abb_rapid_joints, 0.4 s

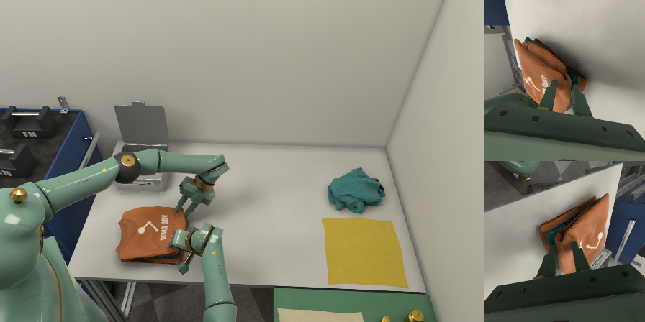R joints 66 4 -78 75 -111 76 -11, 412 144 79, -29 59 -75, -66 45 60, 28. L joints 86 16 -113 35 -116 136 -152, 491 262 71, -66 5 -75, 65 -45 -61, 29. Torso joints 327. Base. Camera 256 -476 1131, 37 57 -74, 83 -56 -1
T_ROB_R: MoveAbsJ [66.3,4.0,-77.9,74.9,-110.6,75.9,-10.9], vmax, fine, tool0;
T_ROB_R: g_MoveTo 28.4;
T_ROB_L: MoveAbsJ [86.2,16.3,-113.5,34.9,-115.9,135.8,-152.2], vmax, fine, tool0;
T_ROB_L: g_MoveTo 28.5;
Set_torso [327.3];
Set_base [0.0,0.0,0.0];

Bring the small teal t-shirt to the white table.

T_ROB_R: MoveAbsJ [71.6,5.5,-80.5,79.6,-115.2,77.7,-6.4], vmax, fine, tool0;
T_ROB_L: MoveAbsJ [88.8,21.6,-106.6,44.1,-114.6,128.1,-144.4], vmax, fine, tool0;
Set_base [-0.1,0.1,0.0];
